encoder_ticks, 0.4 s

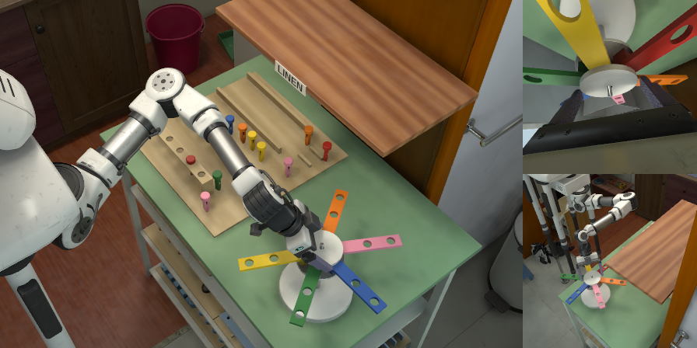R joints -22 105 86 119 109 73 -73, 678 -333 193, 51 -30 -81, 50 86 0, 102. Torso joints 632. Camera 84 -879 1411, 39 50 -77, 80 -61 1
1803,3247,3029,3398,3289,2882,1216,102,632

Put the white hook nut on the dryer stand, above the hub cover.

1785,3255,3005,3417,3269,2890,1214,63,632
